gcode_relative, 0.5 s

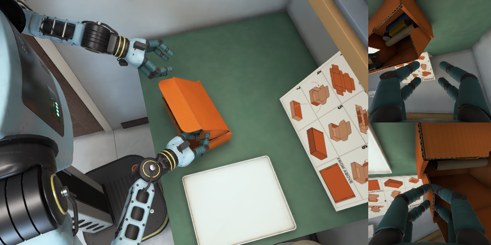R 416 -100 124, 86 29 -41, -26 96 14, 0, tips 19 -5 130, 19 8 131, -19 8 131, -19 -5 130. L 404 141 214, 77 -30 -56, 45 88 14, 36, tips 19 26 131, 19 -26 131, -19 -26 131, -19 26 131. Base. Camera 266 -381 901, 14 41 -90, 91 -40 -4

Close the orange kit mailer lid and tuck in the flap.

T1 G91 G1 X0.3 Y-0.2 Z-0.2 A0.0 B0.0 C0.0 S0.3
T1 M100 (middle) 0.0 -1.1 -1.0
T2 G91 G1 X11.1 Y-44.4 Z27.0 A15.7 B5.1 C-11.1 S36.9
